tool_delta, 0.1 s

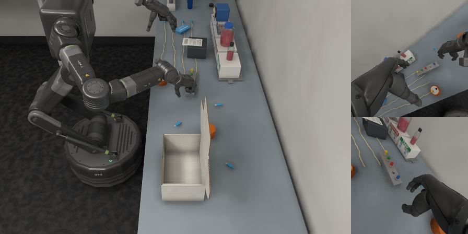R 45 930 1057, 0 100 7, 84 -4 54, 44, tips 15 18 124, 23 76 125, 6 76 126, -10 40 66, -22 39 59. L -63 695 1230, -1 100 1, -100 -1 -3, 96, tips 15 12 123, 23 -106 124, 6 -106 125, -10 -40 66, -21 -39 60. Base. Camera 1018, 0 72 69, 100 0 0

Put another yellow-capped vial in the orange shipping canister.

R501498498500500500501t500500500i500500500m500500500r500500500l500500500 L500503499501500500500t500500500i500500500m500500500r500500500l500500500 B519496485
